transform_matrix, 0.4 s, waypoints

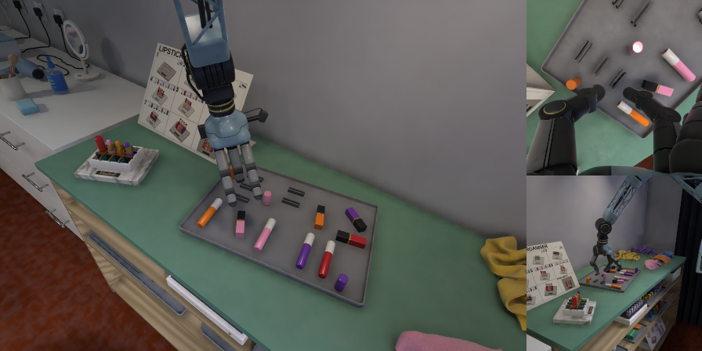R 724 -132 103, 10 -18 -98, -76 -64 4, 27, tips 0 -26 176, 30 125 157, 0 24 178, -30 124 157. Camera 224 -422 581, 70 30 -65, 45 -89 8
matrix: 0.637 -0.764 0.099 0.724 -0.743 -0.643 -0.184 -0.132 0.204 0.043 -0.978 0.103; gripper: 0.027; thumb: 0.000 -0.026 0.176; index: 0.030 0.125 0.157; middle: 0.000 0.024 0.178; ring: -0.030 0.124 0.157

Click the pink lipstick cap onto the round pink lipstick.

matrix: 0.644 -0.764 -0.043 0.742 -0.765 -0.643 -0.031 -0.217 -0.004 0.053 -0.999 0.079
